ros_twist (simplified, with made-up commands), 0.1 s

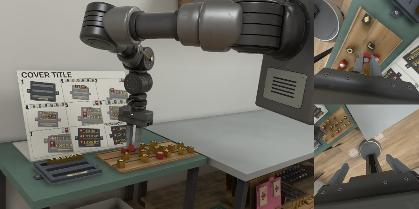R 317 8 451, 0 0 -100, 0 -100 0, 110. L 495 351 58, 0 0 -100, 79 61 0, 20. Camera -509 710 430, 90 -39 -21, -37 -92 10

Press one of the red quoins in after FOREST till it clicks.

right_twist: {linear: {x: 0.000, y: 0.000, z: 0.000}, angular: {x: 0.00, y: 0.00, z: 0.00}}
right_gripper: {position: 0.110}
left_twist: {linear: {x: -0.011, y: 0.104, z: 0.039}, angular: {x: 0.00, y: 0.00, z: -0.19}}
left_gripper: {position: 0.000}
